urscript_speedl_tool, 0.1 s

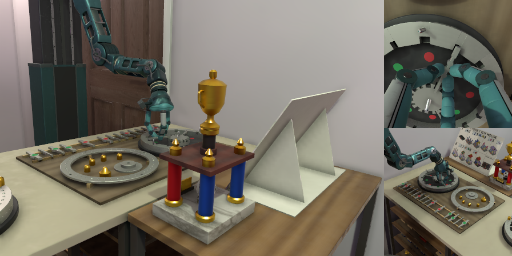R -106 295 1068, 0 100 -4, -41 4 91, 8, tips 0 -15 153, 10 6 153, -10 6 153. Base. Camera 353, 1 24 97, 100 -5 0

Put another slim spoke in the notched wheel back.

speedl(in_tool([-0.002, 0.002, 0.011, 0.00, 0.00, 0.00]), a=5)
rq_move(255)
set_thumb([0.000, 0.000, 0.000])
set_index([0.000, 0.000, 0.000])
set_middle([0.000, 0.000, 0.000])
set_base([0.000, 0.000, 0.00])
